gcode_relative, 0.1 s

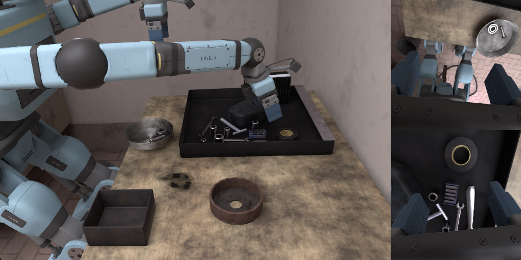R 852 -150 110, 32 9 -95, 24 -97 -1, 86. L 540 16 278, 0 0 -100, 0 -100 0, 94. Camera 724 -946 519, -9 85 -51, 100 6 -7

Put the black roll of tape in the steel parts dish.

T1 G91 G1 X16.5 Y0.8 Z-10.6 A0.0 B0.0 C-1.9 S86.5
